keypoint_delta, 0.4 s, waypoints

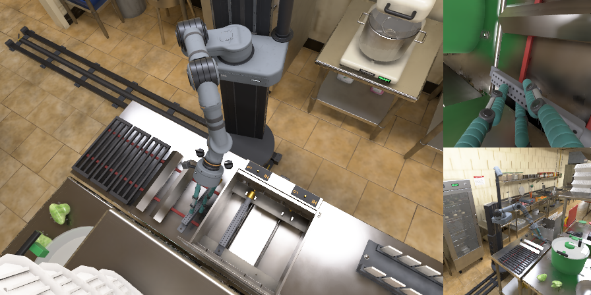R -189 1119 298, -37 74 -56, -44 39 81, 31. Base. Camera 2072, -7 89 44, 100 8 0

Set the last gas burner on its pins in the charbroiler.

R530371481502503505508496489 B500500500
